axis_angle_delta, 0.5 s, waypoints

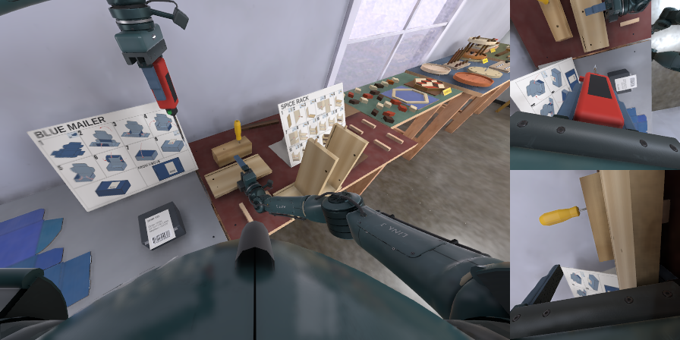R 608 74 850, 86 51 0, 0 0 -100, 110. L 538 229 1216, 0 0 -100, -100 -6 0, 42. Base. Head 0 49. Camera 108 0 1404, 66 0 -75, 0 -100 0

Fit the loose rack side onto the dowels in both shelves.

right position: -0.1 0.0 0.1; rotation: 0.86 -0.42 -0.29 0.5; gripper: 5.7
left position: 0.0 0.0 0.1; gripper: 3.2
base: 0.0 0.0 0.0
head: 0.0 -0.1
